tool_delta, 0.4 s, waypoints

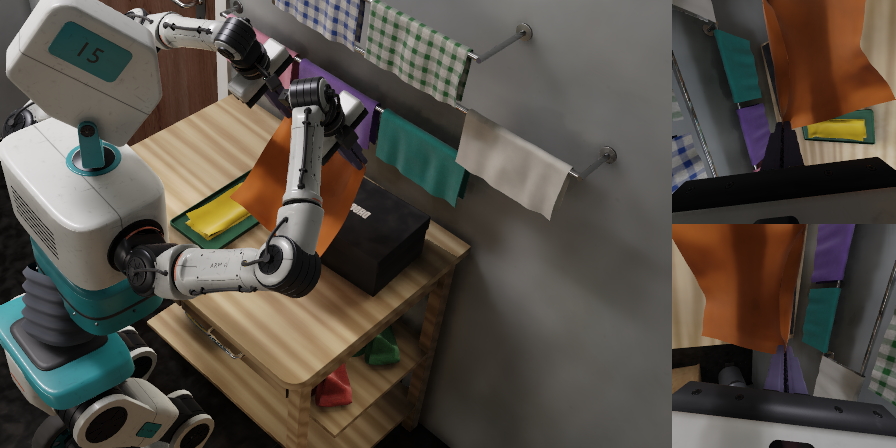R 117 1095 1306, 39 84 37, 61 -54 58, 3. L -27 1095 1459, 38 86 36, -62 52 -59, 3. Base. Camera 1480, 5 70 72, 100 -7 0

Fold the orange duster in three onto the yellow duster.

R511470480512497505502 L488523485489502505497 B500500500
